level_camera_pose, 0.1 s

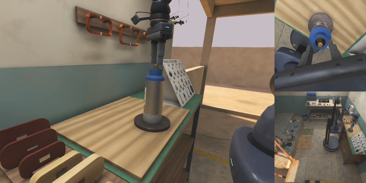R 73 16 534, 1 100 -1, -32 1 95, 41. Base. Camera 281, 1 25 97, 100 -4 0
R518504384501600499468501595041 B500500500

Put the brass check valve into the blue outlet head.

R522496382501600499468501595060
